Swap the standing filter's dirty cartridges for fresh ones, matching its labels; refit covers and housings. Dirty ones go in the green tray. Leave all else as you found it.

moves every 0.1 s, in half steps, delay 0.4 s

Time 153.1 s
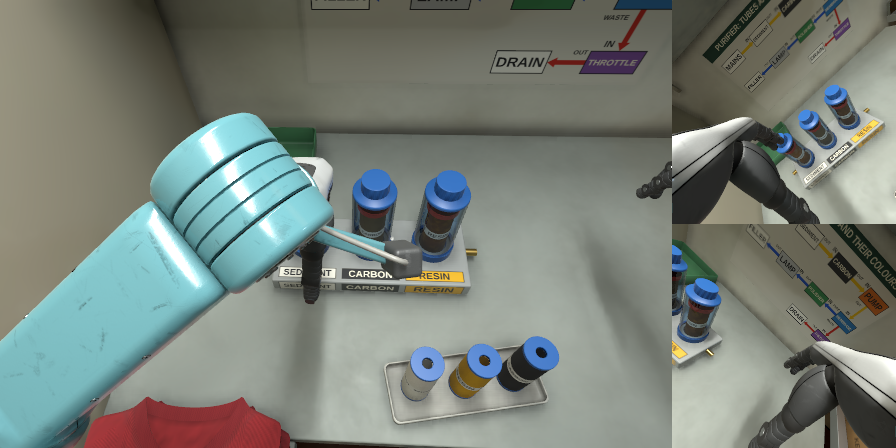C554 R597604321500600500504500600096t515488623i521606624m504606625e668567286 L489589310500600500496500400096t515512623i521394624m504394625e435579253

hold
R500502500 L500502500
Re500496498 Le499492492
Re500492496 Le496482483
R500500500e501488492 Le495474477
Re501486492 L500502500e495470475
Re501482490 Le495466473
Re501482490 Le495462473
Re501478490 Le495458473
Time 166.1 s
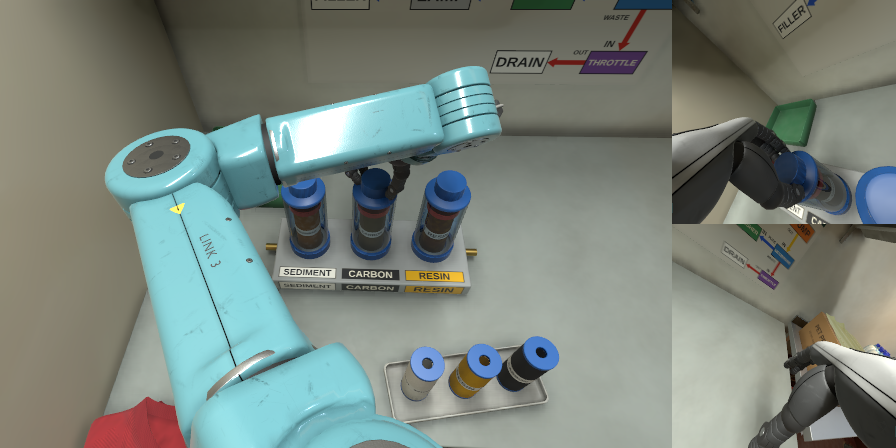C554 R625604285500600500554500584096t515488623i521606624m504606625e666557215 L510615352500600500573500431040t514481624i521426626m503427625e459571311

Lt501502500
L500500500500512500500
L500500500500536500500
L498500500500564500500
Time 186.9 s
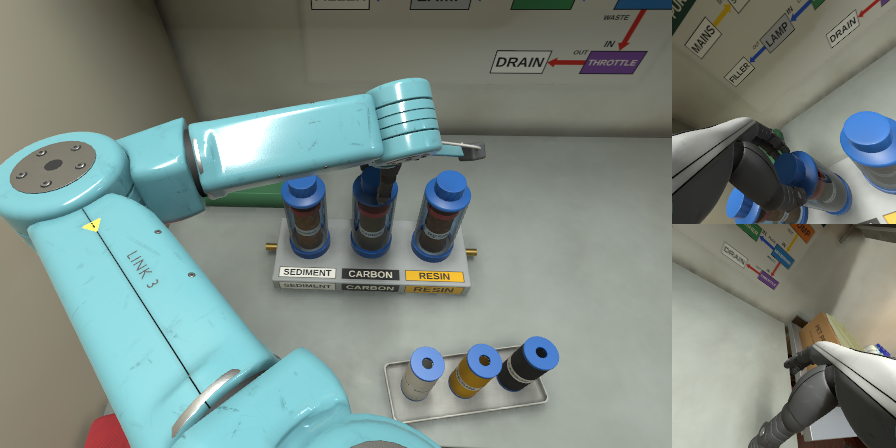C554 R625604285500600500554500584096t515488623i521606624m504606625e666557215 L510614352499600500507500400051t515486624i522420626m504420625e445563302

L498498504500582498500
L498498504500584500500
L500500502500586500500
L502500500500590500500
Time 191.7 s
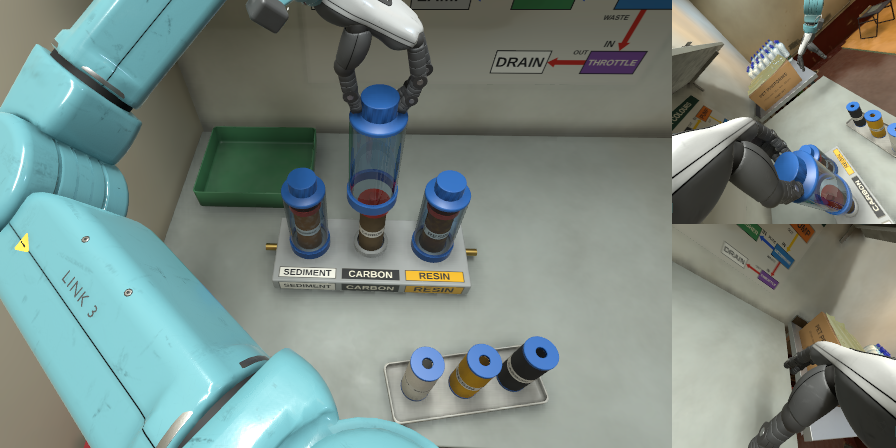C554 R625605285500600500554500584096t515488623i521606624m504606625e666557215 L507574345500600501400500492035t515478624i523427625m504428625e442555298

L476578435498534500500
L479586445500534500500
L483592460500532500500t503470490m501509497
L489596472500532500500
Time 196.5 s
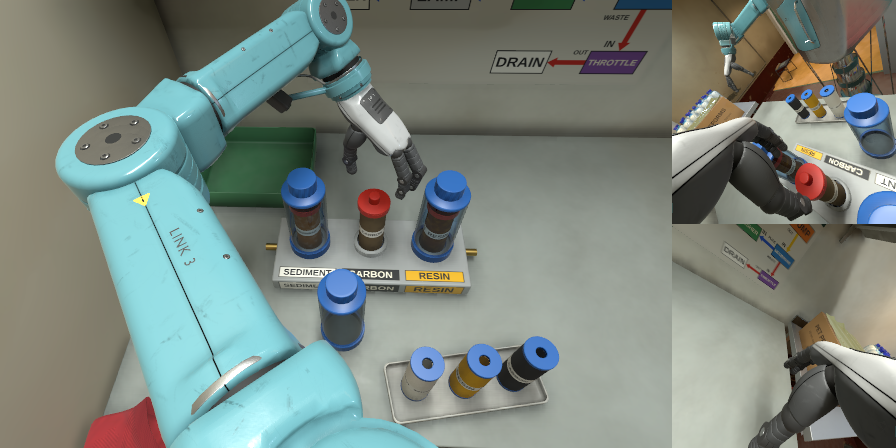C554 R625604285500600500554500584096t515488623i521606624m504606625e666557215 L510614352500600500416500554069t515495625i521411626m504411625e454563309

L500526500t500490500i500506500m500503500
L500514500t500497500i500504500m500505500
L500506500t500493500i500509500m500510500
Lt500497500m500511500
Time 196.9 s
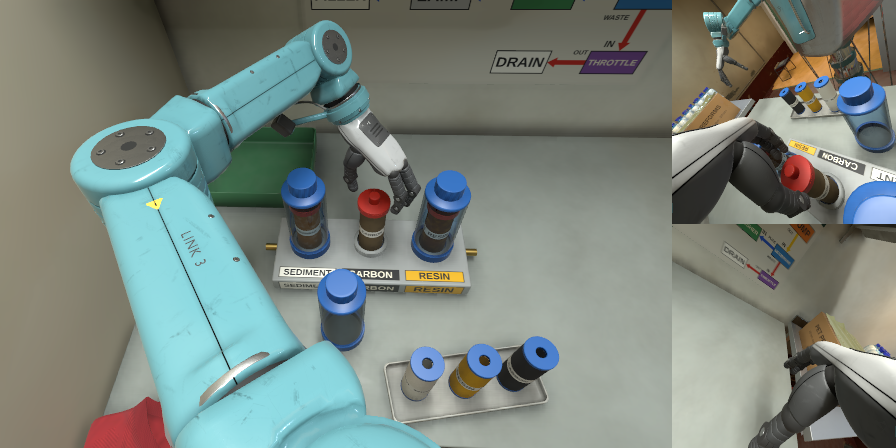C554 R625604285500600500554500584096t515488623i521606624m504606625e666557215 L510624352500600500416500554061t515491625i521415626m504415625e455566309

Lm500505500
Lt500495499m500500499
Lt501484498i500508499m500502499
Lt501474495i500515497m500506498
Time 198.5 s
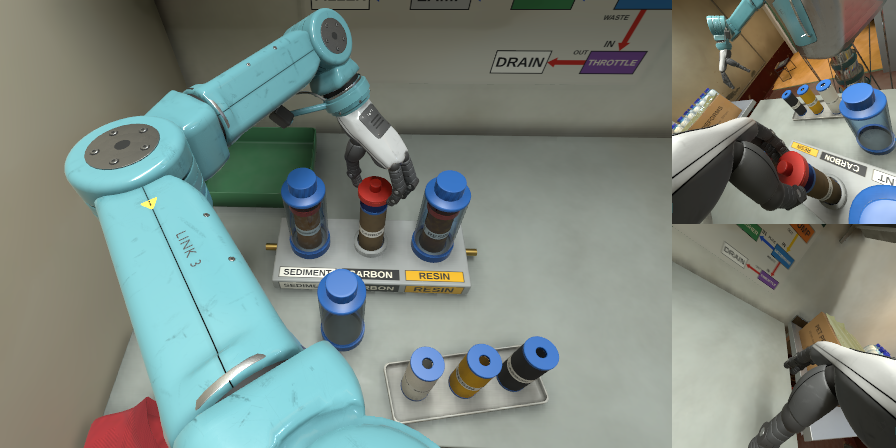C554 R625604285500600500554500584096t515488623i521606624m504606625e666557215 L510619352500600500416500554045t515484624i521423625m504424625e455566309

L489480493
L472464478
L456456466
L439458454
L427468442
L419490438
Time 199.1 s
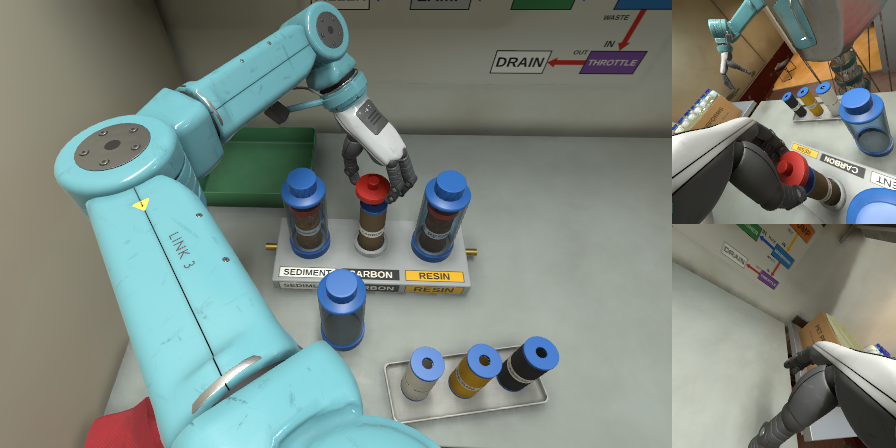C554 R625604285500600500554500584096t515488623i521606624m504606625e666557215 L508616351500600500416500555045t515484624i521423625m504424625e454565308

L419514438
L425540442
L430556447e465482445
L439570454
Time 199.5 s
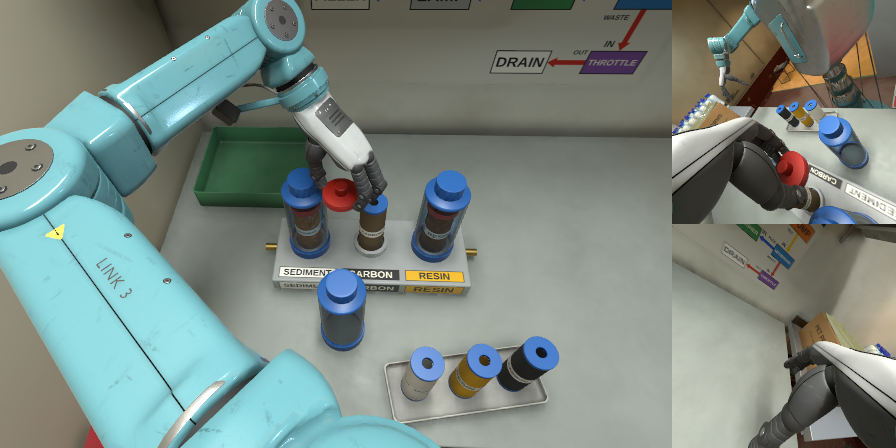C554 R625604285500600500554500584096t515488623i521606624m504606625e666557215 L494608340500600501416499554045t515484624i521423625m504424625e442559298

L447580459
L454590464
L461594471
L469598476
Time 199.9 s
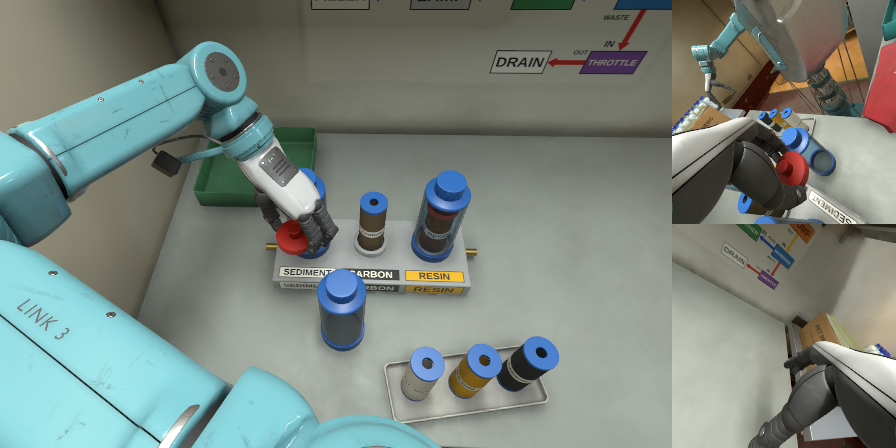C554 R625604285500600500554500584096t515488623i521606624m504606625e666557215 L479617328500600501416500554045t515484624i521423625m504424625e431554284

L474600481
L481600488
L489596493
L495582495
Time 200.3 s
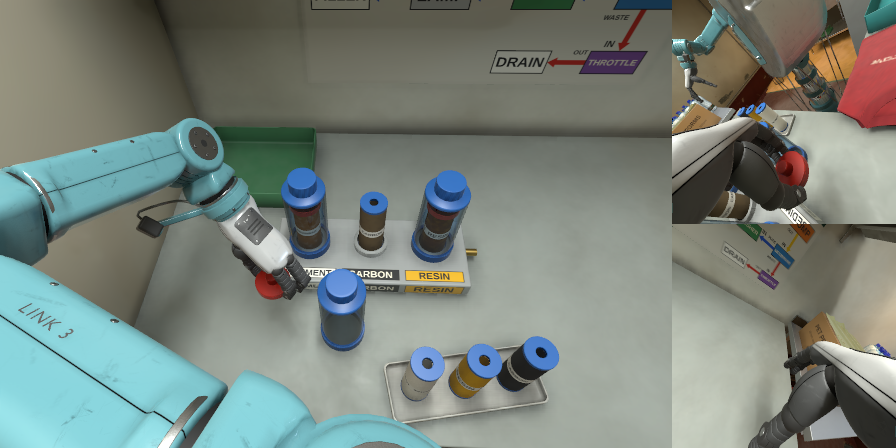C554 R625604285500600500554500584096t515488623i521606624m504606625e666557215 L470634322500600500416500554045t515484624i521423625m504424625e430553281

L498562498
L500538500
L500520500
L500510500
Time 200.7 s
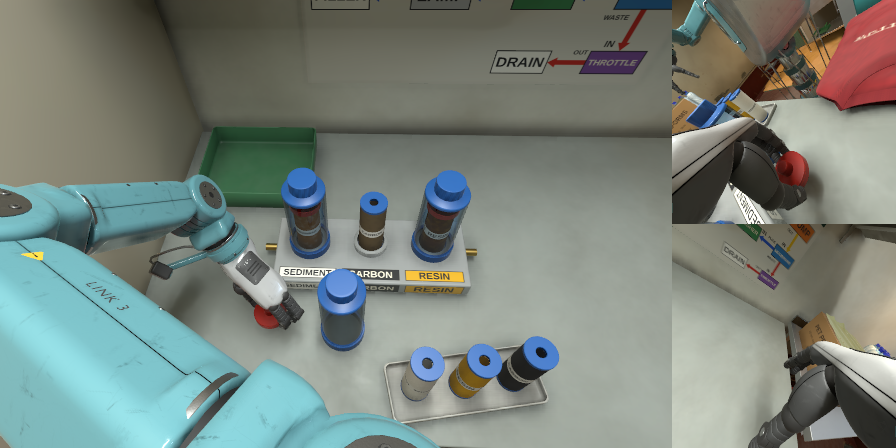C554 R625604285500600500554500584096t515488623i521606624m504606625e666557215 L466658318500600500416500554045t515484624i521423625m504424625e433558287

Lt502479496i500514498m501507498
Lt501493499i500505499m500502499
L500502500500498500500t500501500i500499500m500499500
Lt500501500i500498500m500499500
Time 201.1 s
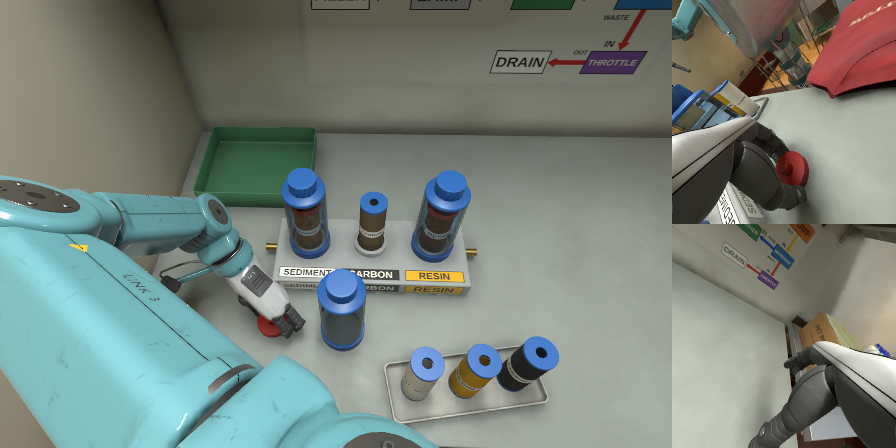C554 R625604285500600500554500584096t515488623i521606624m504606625e666557215 L466665318500600500416500554045t515484624i521423625m504424625e436563292

Lt500501500i500498500m500498500
Lt500502500i500497500m500497500
Lt500505500i500494500m500493500
Lt500508500i500491500m500490500
Lt500508500i500491500m500491500
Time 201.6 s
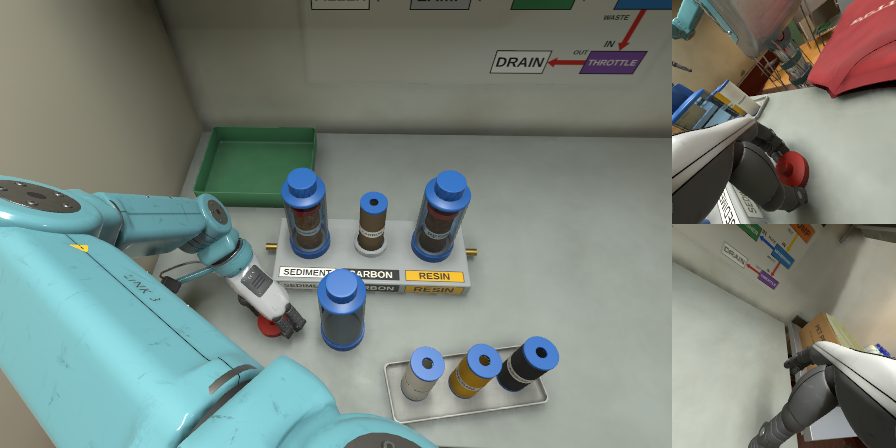C554 R625604285500600500554500584096t515488623i521606624m504606625e666557215 L466665318501600500416500554049t515486624i521421625m504423625e436563292

Lt500504500i500495500m500495500
L500494500t500504500i500495500m500494500
L500480500
L500452500500496500500t500500499i500501500m500499500
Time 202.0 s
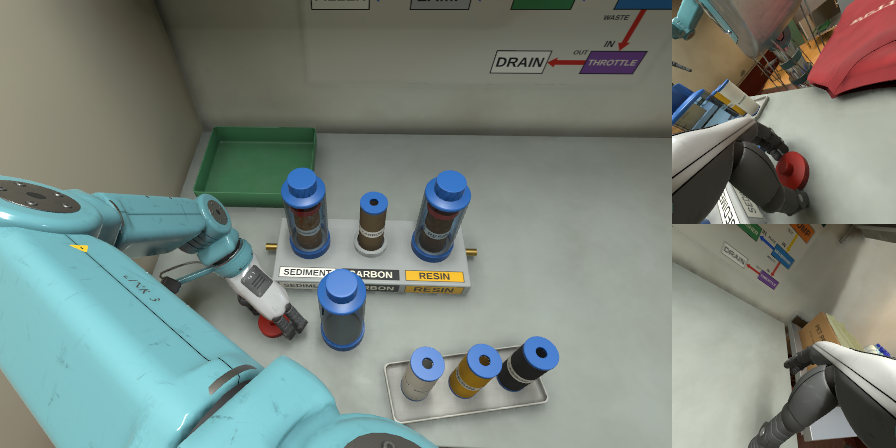C554 R625604285500600500554500584096t515488623i521606624m504606625e666557215 L466665318500600500416500554058t515490625i521416625m504417625e436563292

L502426500500492500500t500498500i500504500m500503500
L504406502500484500500m500504500
L507394505498478500500t500498500i500501500m500501500
L515390510498474500500i500501500e473466442
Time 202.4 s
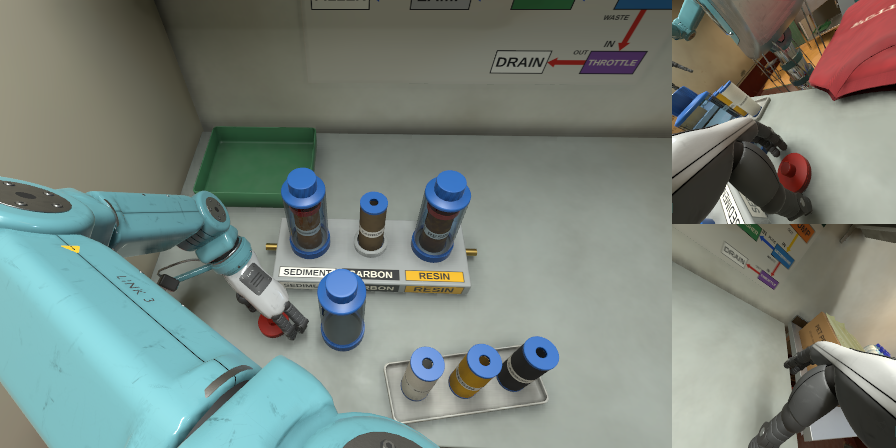C554 R625604285500600500554500584096t515488623i521606624m504606625e666557215 L466662318500600500415500553072t515496625i521409625m504409625e436562291

L522392517500472500500t500491500i500505500m500502500
L529396524500472500500t500499500i500502500
L538402531498472498500
L551412541498472498500
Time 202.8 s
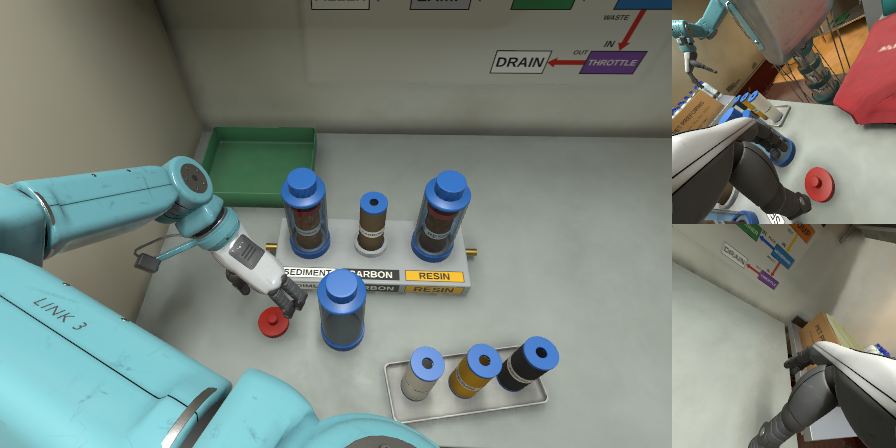C554 R625604285500600500554500584096t515488623i521606624m504606625e666557215 L467642319500600500409500542066t515493624i521412625m504412625e430553281

L563424548500472500500
L574442556500472500500
L583460563500472498500
L586482567500472498500
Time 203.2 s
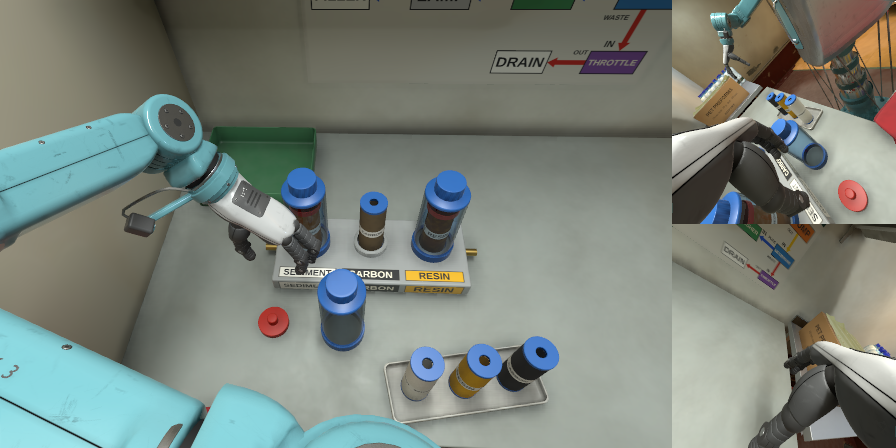C554 R625604285500600500554500584096t515488623i521606624m504606625e666557215 L473622324500600500403500525061t515490624i521415625m504414625e426548273

L588502567500472500500
L583518563500472500500
L574528556500474498500
L553528541502480498500
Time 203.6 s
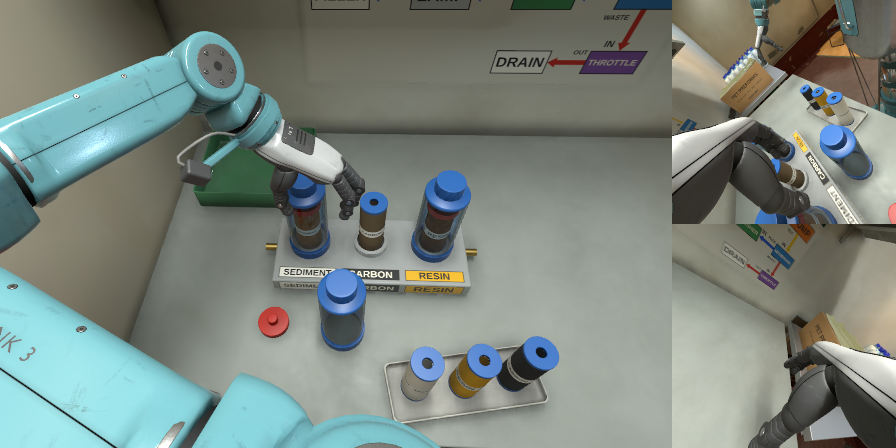C554 R625604285500600500554500584096t515488623i521606624m504606625e666557215 L490609337500600500400500502062t515492624i521415625m504414625e429550280

L531524524502488500500
L513516512
L503508504500498500500
hold
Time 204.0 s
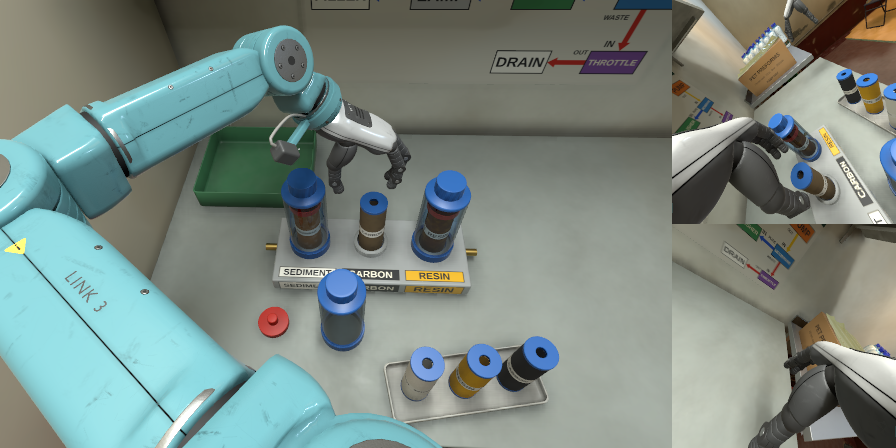C554 R625604285500600500554500584096t515488623i521606624m504606625e666557215 L507612350500600499401500483062t515492624i521415625m504414625e437557293

L500500500
hold
hold
L500508500
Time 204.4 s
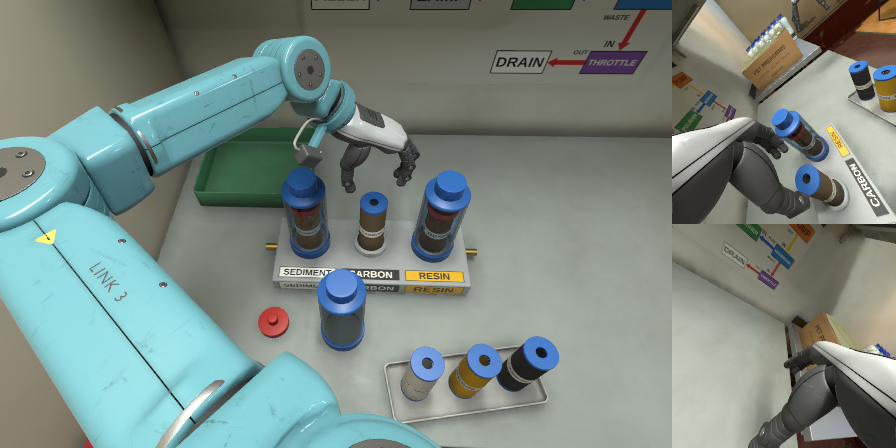C554 R625604285500600500554500584096t515488623i521606624m504606625e666557215 L510615352500600500402500479062t515492624i521415625m504414625e440559296

L500520498
L500536498
L500546498t500497500i500503500m500503500
L500550500t500495500i500505500m500505500
L500548500m500505500
L500538500t500492500i500505500m500502500
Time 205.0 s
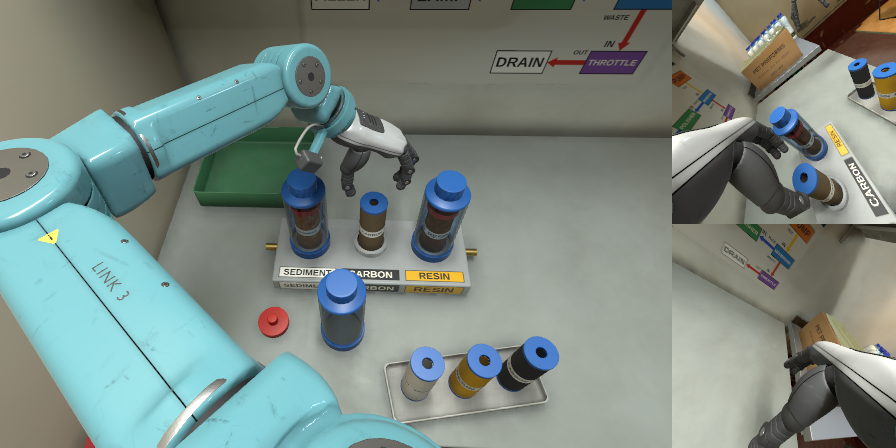C554 R625604285500600500554500584096t515488623i521606624m504606625e666557215 L510618352500600500402500479062t515492624i521415625m504414625e440560296

L498528500t500499500i500502500m500502500
L498516500t500495500i500506500m500507500
L500508500t500491500i500511500m500512500
Lt500493500i500508500m500508500
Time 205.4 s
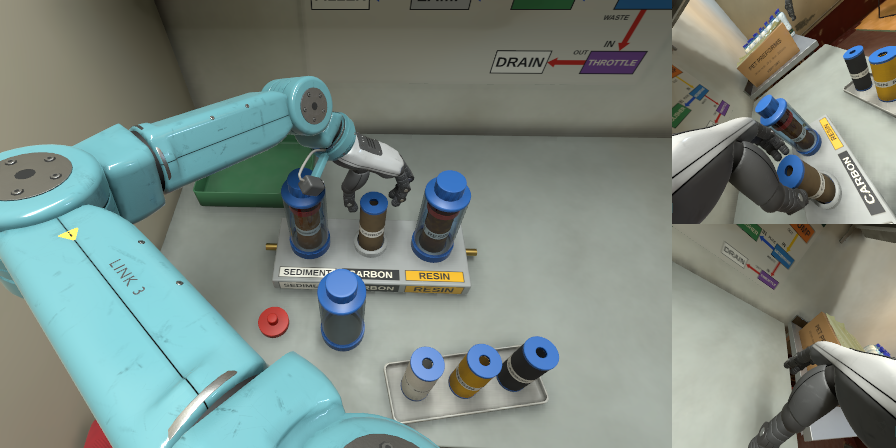C554 R625604285500600500554500584096t515488623i521606624m504606625e666557215 L510628352500600500402500479053t515487624i521419625m504419625e441562297

Lt500491499i500505499m500500499
Lt502478495i499512497m500502499
Lt503467490i499519494m500507497
L500498498t503470490i499520494
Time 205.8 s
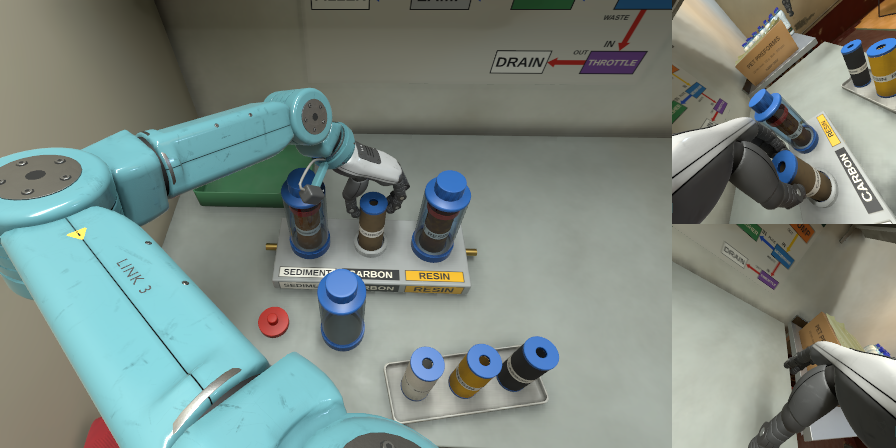C554 R625604285500600500554500584096t515488623i521606624m504606625e666557215 L510631352500600500402500479041t515482624i521425626m504425625e441563298

L500490498t504468489i499525493m501512497
L500476500
L500454502500496500500
L499436506500492500500
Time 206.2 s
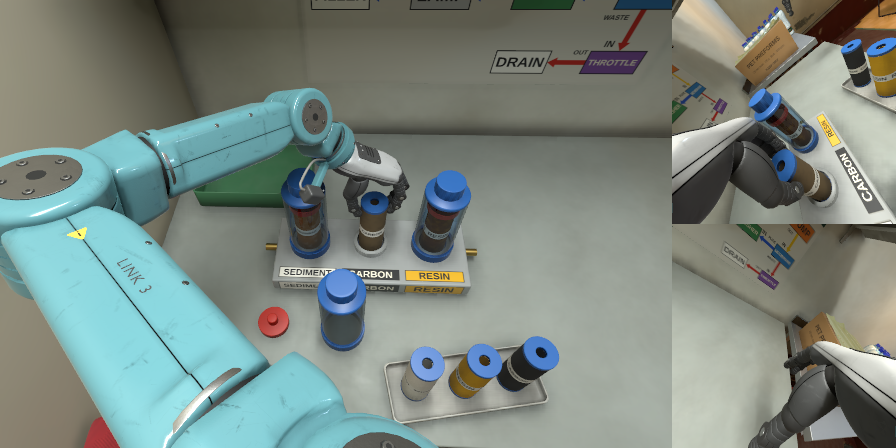C554 R625604285500600500554500584096t515488623i521606624m504606625e666557215 L510631352500600500402500479036t515478624i521426625m504427625e442563298

L493428523500484500500
L486436545500476500500
L473452567500468500500
L462472580500466500500
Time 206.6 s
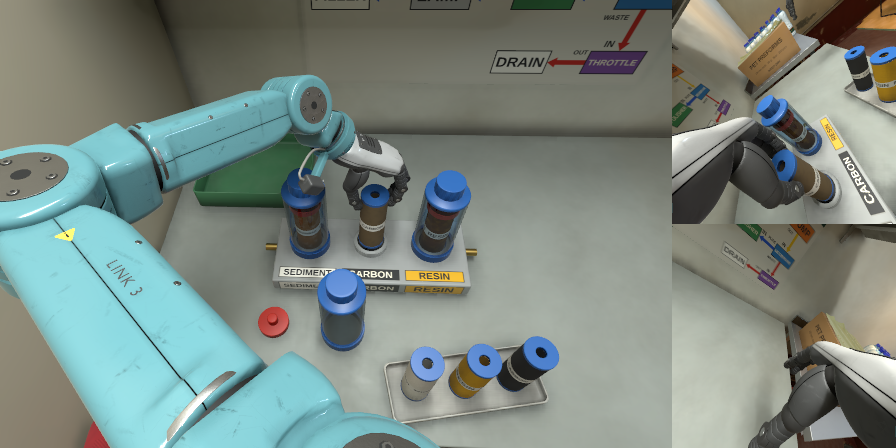C554 R625604285500600500554500584096t515488623i521606624m504606625e666557215 L510624352500600500403500477036t515478624i521427625m504428625e441562297

L449492584500466500500
L441506581502464500500
L432520574502464500500
L427528566502466500500
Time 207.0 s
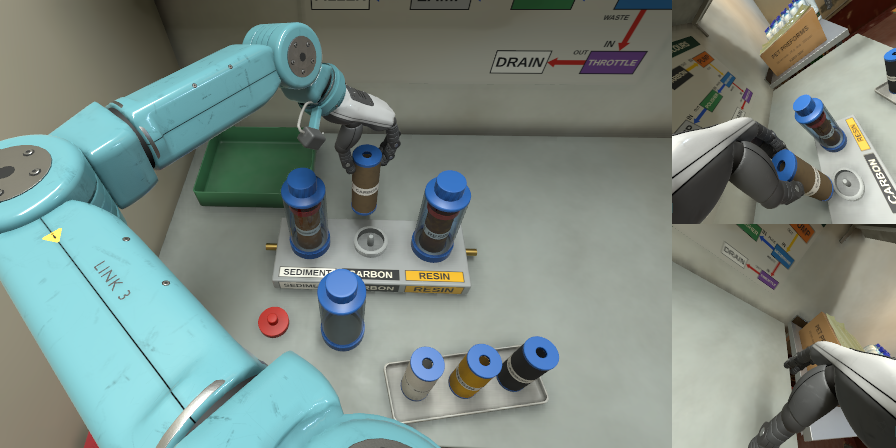C554 R625604285500600500554500584096t515488623i521606624m504606625e666557215 L505612363500600500409500459036t515478624i521427625m504428625e441560297

L422534557502466500500
L421538549502466500500
L427538537500468502500
L436536526500472502500
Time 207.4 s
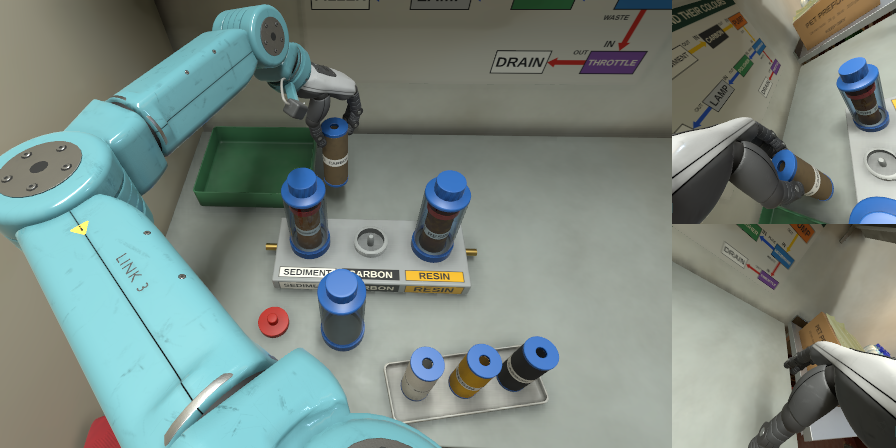C554 R625604285500600500554500584096t515488623i521606624m504606625e666557215 L492615380500600500422500437036t515478624i521427625m504428625e444562301

L456528515502482500500
L475518507502488500500
L488508502
hold
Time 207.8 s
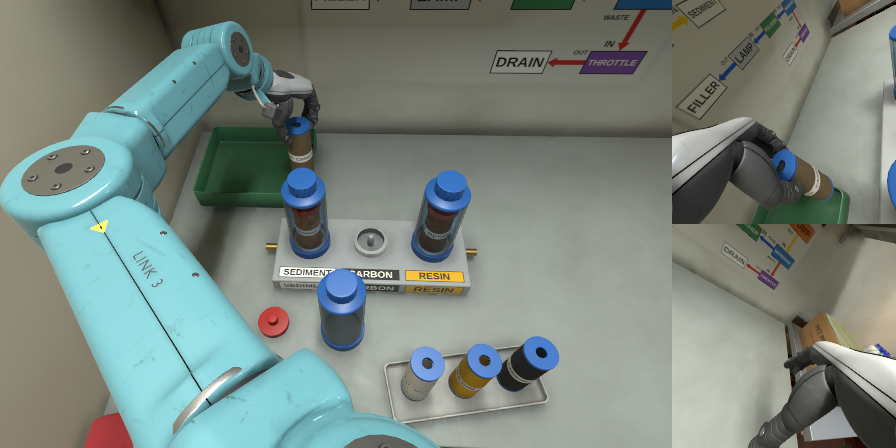C554 R625604285500600500554500584096t515488623i521606624m504606625e666557215 L476623389500600500439500420036t515478624i521427625m504428625e446565302

hold
hold
hold
L499500510
